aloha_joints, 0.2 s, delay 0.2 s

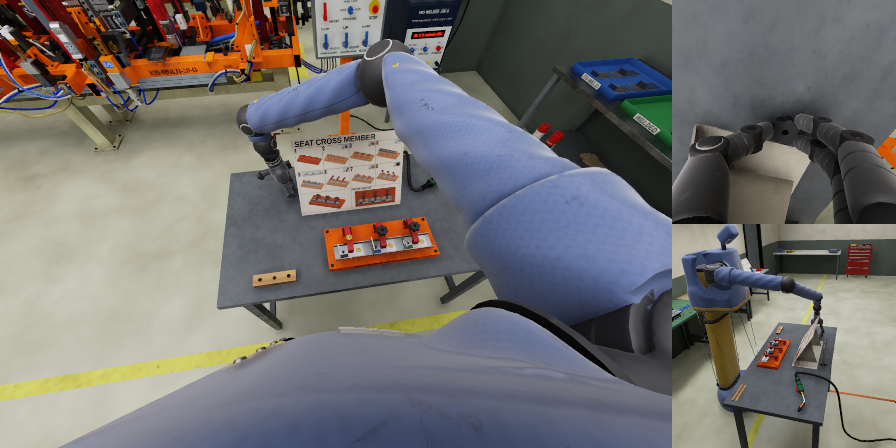R joints 85 -1 -118 68 -71 0 147, 821 92 30, 5 -17 -99, 97 24 0, 26, tips 0 -25 176, 15 23 178, -15 24 178. Torso joints 861. Base. Head -8 58. Camera 127 -11 841, 52 -7 -85, -14 -99 0
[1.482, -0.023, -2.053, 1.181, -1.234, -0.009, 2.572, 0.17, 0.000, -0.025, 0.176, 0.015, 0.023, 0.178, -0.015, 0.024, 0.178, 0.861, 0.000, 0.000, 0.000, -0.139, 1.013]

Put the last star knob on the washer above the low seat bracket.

[1.485, -0.051, -2.067, 1.158, -1.228, 0.010, 2.579, 0.07, 0.000, -0.017, 0.174, 0.015, 0.016, 0.176, -0.015, 0.018, 0.176, 0.861, 0.000, 0.000, 0.000, -0.138, 1.013]
